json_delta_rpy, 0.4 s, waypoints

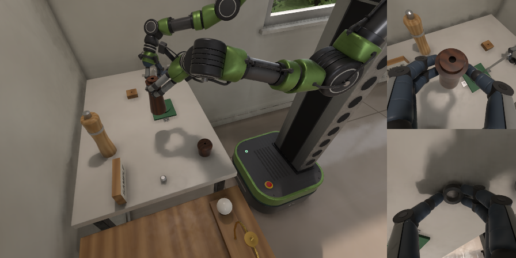R 646 -388 17, -6 8 -99, -79 -61 0, 28, tips 0 -22 144, 12 23 146, -12 23 146. L 684 -16 225, 68 -42 -60, -53 -85 0, 38, tips 0 28 145, 12 -28 146, -12 -27 146. Base. Camera 724 511 564, -20 -66 -73, -95 32 -3

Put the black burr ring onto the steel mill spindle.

{"right": {"position": {"x": 3.5, "y": 16.6, "z": 37.5}, "rotation": {"roll": 0.1, "pitch": 0.0, "yaw": 0.0}, "grip": 0.10, "thumb": {"thumb_x": 0.0, "thumb_y": 7.0, "thumb_z": -2.0}, "index": {"index_x": 0.0, "index_y": -7.2, "index_z": -0.8}, "middle": {"middle_x": 0.0, "middle_y": -7.1, "middle_z": -0.9}}, "left": {"position": {"x": 0.0, "y": 0.0, "z": 0.2}, "grip": 0.18, "thumb": {"thumb_x": 0.0, "thumb_y": -18.1, "thumb_z": -5.5}, "index": {"index_x": 0.0, "index_y": 16.8, "index_z": -4.8}, "middle": {"middle_x": 0.0, "middle_y": 14.1, "middle_z": -3.8}}}
